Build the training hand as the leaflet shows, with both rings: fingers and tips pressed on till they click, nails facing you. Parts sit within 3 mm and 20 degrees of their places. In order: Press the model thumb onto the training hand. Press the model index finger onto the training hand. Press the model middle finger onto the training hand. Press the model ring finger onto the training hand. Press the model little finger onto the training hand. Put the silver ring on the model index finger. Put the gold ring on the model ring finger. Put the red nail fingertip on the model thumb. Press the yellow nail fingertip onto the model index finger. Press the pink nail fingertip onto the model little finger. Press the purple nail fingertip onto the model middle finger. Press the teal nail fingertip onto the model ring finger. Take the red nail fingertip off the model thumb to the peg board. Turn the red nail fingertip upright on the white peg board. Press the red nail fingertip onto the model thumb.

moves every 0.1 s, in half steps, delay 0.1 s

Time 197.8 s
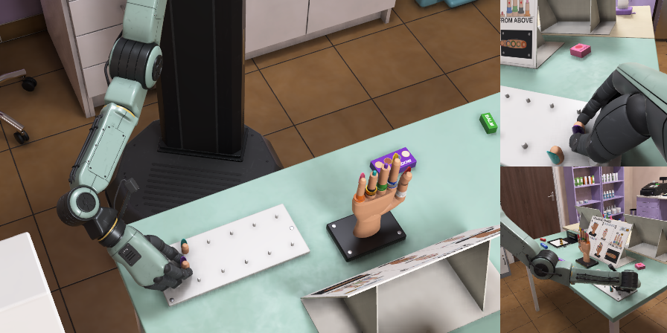C552 R466883476557577529545500411005t519539649i521573650m508553589r487548579e440821565

Rt501509497i502491497m500500496r500500496
Rt501512496i502489496
Rm500500496r500500496
R500496500t501512497i501489497m500500496r500500497
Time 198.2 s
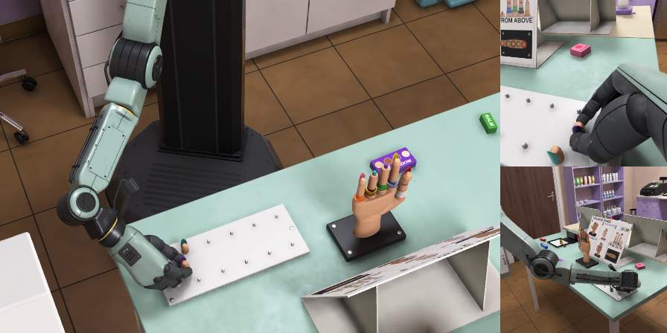C552 R466883476557577529545500411003t519540648i522571650m508553586r487549576e440821565

R500492500m500500496r500500497
R500486500m500500496r500501497
R500480500
R500474500t502511497i502488496m500500496r500501497
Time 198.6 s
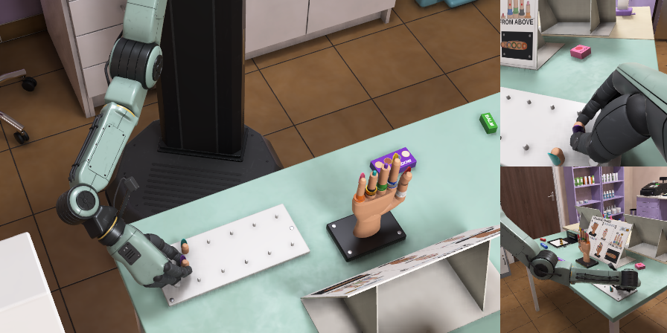C552 R466880476557577529545500411003t519540648i521572650m508553581r487549572e440822566

R500470502
R500470500m500500497r500501497
R500474500m500501497
R500484500
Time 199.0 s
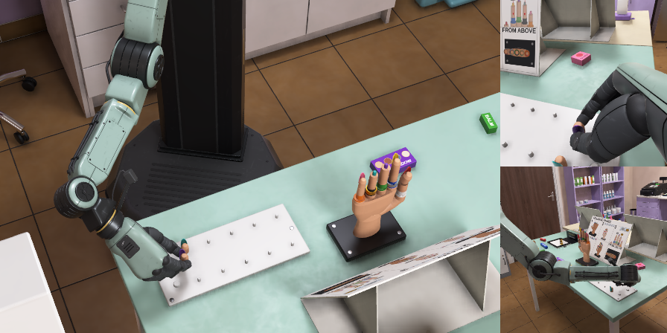C552 R466874476557577529545500411003t519540648i521571650m508553578r487550569e440823567

Rr500501499
hold
hold
R508486502
R516472505
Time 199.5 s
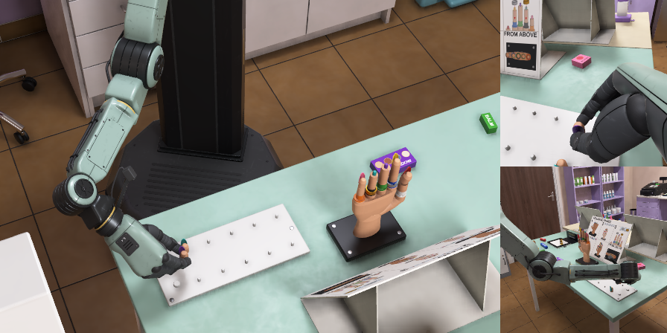C552 R466872476557577529545500411003t519540648i521571650m508554576r487551568e440823567

R526464507
R535462510
R547460513500502498500
R555456513500504498500
